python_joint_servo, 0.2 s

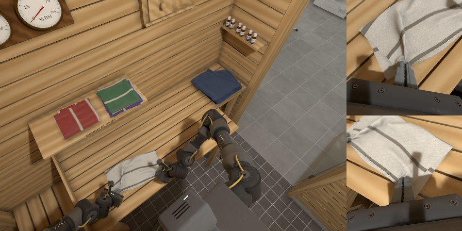R joints 63 36 -118 122 -11 -61 -81, 417 -121 24, 50 31 -81, 52 -85 0, 2. L joints 76 31 -121 108 -23 -30 -95, 483 109 24, 32 -40 -86, -88 -47 -10, 3. Torso joints 806. Base. Camera 122 47 1189, 39 -37 -85, -66 -75 2
right.servo_j([1.103, 0.621, -2.059, 2.131, -0.197, -1.060, -1.407])
right.gripper.move(0.002)
left.servo_j([1.320, 0.543, -2.104, 1.885, -0.401, -0.532, -1.666])
left.gripper.move(0.003)
torso.move(0.806)
base.move(0.000, 0.000, 0.000)

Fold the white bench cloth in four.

right.servo_j([1.097, 0.626, -2.061, 2.124, -0.175, -1.046, -1.426])
right.gripper.move(0.000)
left.servo_j([1.316, 0.551, -2.099, 1.865, -0.396, -0.481, -1.665])
left.gripper.move(0.000)
